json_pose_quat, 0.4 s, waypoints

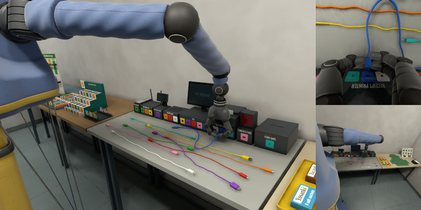R 637 -749 30, 1 7 -100, 17 98 7, 7, tips 0 -17 159, 15 10 160, -15 16 161. Base. Camera -368 -1119 570, 77 56 -31, 57 -82 -9
{"arm": {"position": [0.637, -0.749, 0.030], "rotation": [0.004, 0.085, 0.996, 0.034], "gripper": 0.007, "thumb": [0.000, -0.017, 0.159], "index": [0.015, 0.010, 0.160], "middle": [-0.015, 0.016, 0.161]}, "base": [0.000, 0.000, 0.000]}

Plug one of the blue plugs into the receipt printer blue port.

{"arm": {"position": [0.650, -0.750, 0.033], "gripper": 0.000, "thumb": [0.000, -0.001, 0.150], "index": [0.015, -0.002, 0.153], "middle": [-0.015, 0.001, 0.154]}}
